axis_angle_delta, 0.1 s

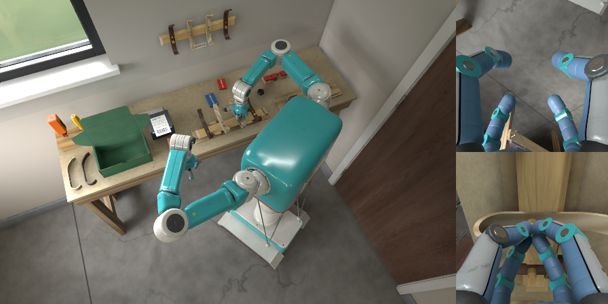R 350 -109 59, 0 1 -100, 30 -96 -1, 3, tips 0 -8 124, 9 0 124, 0 9 124, -9 0 124. L 295 330 205, 0 0 -100, -42 -91 0, 56, tips 0 34 123, 35 0 123, 0 -35 123, -34 0 123. Base. Camera -170 663 1363, 29 -38 -88, -78 -62 1

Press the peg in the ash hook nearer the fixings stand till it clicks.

right gripper: 0.0; thumb: 0.0 0.3 -0.2; index: -0.4 0.0 -0.2; middle: 0.0 -0.4 -0.2; ring: 0.4 0.0 -0.2
left position: 0.0 0.0 0.0; gripper: 5.6; thumb: 0.0 0.0 0.0; index: 0.1 0.0 0.0; middle: 0.0 0.0 0.0; ring: 0.0 0.0 0.0
base: 0.0 0.0 0.0
